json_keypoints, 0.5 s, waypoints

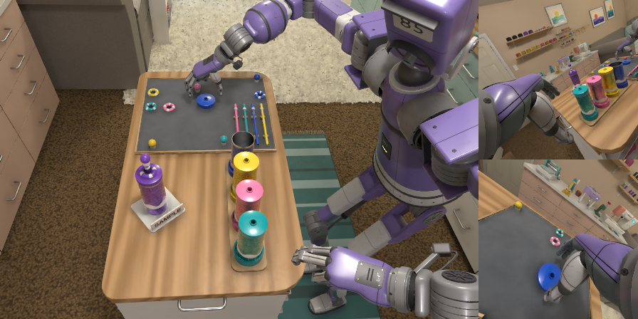R 477 -405 61, 0 0 -100, 98 -20 0, 83, tips 15 -2 124, 24 95 126, 6 96 125, -10 40 66. L 381 322 224, 21 -36 -91, -80 47 -38, 85, tips 15 4 124, 24 -97 125, 7 -97 125, -10 -40 66. Base. Camera 622 542 849, -18 -62 -76, -97 23 5
{"right": {"points": [476.9, -405.6, 181.3, 426.6, -394.8, 61.3, 527.2, -415.4, 61.2], "thumb": [15.5, -2.2, 124.3], "index": [23.9, 95.4, 125.6], "middle": [6.5, 95.6, 125.1], "ring": [-10.0, 40.2, 65.9]}, "left": {"points": [355.6, 365.2, 332.8, 339.0, 346.4, 204.2, 423.4, 297.0, 243.7], "thumb": [15.1, 3.6, 124.3], "index": [23.6, -96.8, 125.4], "middle": [6.8, -96.8, 125.3], "ring": [-10.2, -40.3, 65.8]}, "base": [0.0, 0.0, 0.000]}

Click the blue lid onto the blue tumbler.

{"right": {"points": [475.9, -407.3, 146.0, 435.0, -398.5, 26.1, 516.6, -415.1, 26.0], "thumb": [14.6, 8.3, 124.3], "index": [23.9, 87.2, 125.5], "middle": [6.4, 85.4, 125.1], "ring": [-10.0, 40.7, 64.8]}, "left": {"points": [355.8, 365.1, 332.7, 339.1, 346.2, 204.1, 423.5, 296.9, 243.6], "index": [23.6, -97.0, 125.3], "ring": [-10.2, -40.3, 65.9]}, "base": [0.1, 0.3, 0.000]}
